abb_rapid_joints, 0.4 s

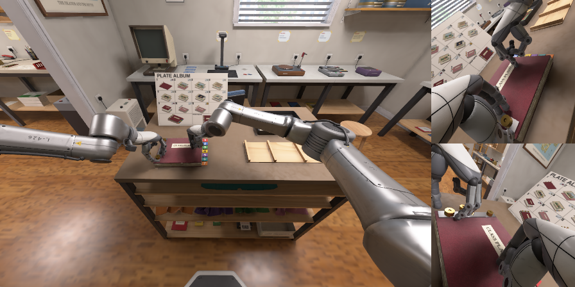R joints 72 31 -64 86 -118 51 -146, 635 109 43, 0 18 -98, 76 63 12, 0, tips 22 48 87, 18 54 135, 7 47 80, -11 44 72. L joints 92 82 -115 129 46 -29 59, 571 259 52, -2 0 -100, -84 54 1, 34, tips 14 -25 134, 26 -75 135, 7 -76 136, -11 -43 71. Torso joints 691. Base. Head 0 42. Camera 137 3 516, 74 0 -67, 0 -100 0
T_ROB_R: MoveAbsJ [72.3,31.2,-64.2,86.3,-118.4,51.1,-145.9], vmax, fine, tool0;
T_ROB_R: g_MoveTo 0.0;
T_ROB_R: Set_thumb [22.5,47.8,86.8];
T_ROB_R: Set_index [18.1,54.3,135.2];
T_ROB_R: Set_middle [6.8,47.0,80.5];
T_ROB_R: Set_ring [-10.7,43.6,71.6];
T_ROB_L: MoveAbsJ [92.4,81.9,-115.3,129.2,46.3,-29.0,59.2], vmax, fine, tool0;
T_ROB_L: g_MoveTo 33.9;
T_ROB_L: Set_thumb [14.4,-25.4,134.3];
T_ROB_L: Set_index [26.0,-75.0,135.3];
T_ROB_L: Set_middle [7.3,-76.0,135.8];
T_ROB_L: Set_ring [-10.7,-43.5,70.9];
Set_torso [690.5];
Set_base [0.0,0.0,0.0];
Set_head [0.0,41.9];

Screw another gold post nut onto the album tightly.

T_ROB_R: MoveAbsJ [72.0,30.9,-64.6,85.6,-118.2,51.0,-146.3], vmax, fine, tool0;
T_ROB_R: Set_thumb [22.1,47.5,87.4];
T_ROB_R: Set_index [17.0,61.7,136.3];
T_ROB_R: Set_middle [6.3,46.8,79.8];
T_ROB_R: Set_ring [-10.7,43.5,71.6];
T_ROB_L: MoveAbsJ [85.8,75.0,-105.3,135.3,38.2,-68.0,108.6], vmax, fine, tool0;
T_ROB_L: g_MoveTo 21.8;
T_ROB_L: Set_thumb [15.4,-31.5,134.3];
T_ROB_L: Set_index [26.0,-70.0,135.3];
T_ROB_L: Set_middle [6.6,-68.1,134.8];
T_ROB_L: Set_ring [-10.7,-43.5,71.0];
Set_torso [689.1];
Set_base [-0.1,0.0,0.0];
Set_head [0.2,42.0];
